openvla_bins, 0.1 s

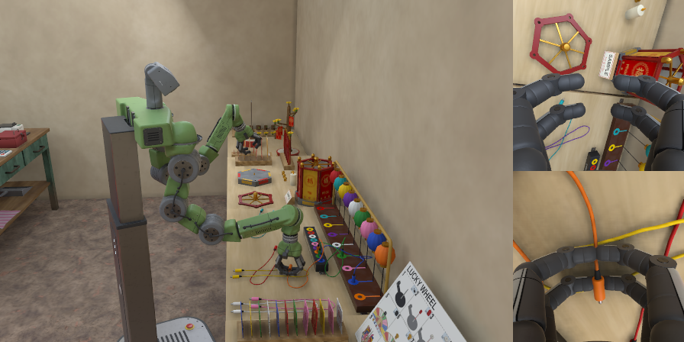R 130 411 1838, -1 95 32, -96 -9 26, 0, tips 18 -8 130, 18 4 130, -18 10 128, -18 -11 128. L -22 -113 2399, 38 68 62, 84 -54 8, 28, tips 18 22 131, 18 -22 131, -18 -22 131, -18 22 131. Base. Camera 1019, 0 -94 -34

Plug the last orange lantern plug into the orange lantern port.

128 125 127 128 128 128 0 128 128 128 128 128 128 128 128 128 128 128 128 128 128 128 128 128 128 58 128 128 128 128 128 128 128 128 128 128 128 128 128 128 128
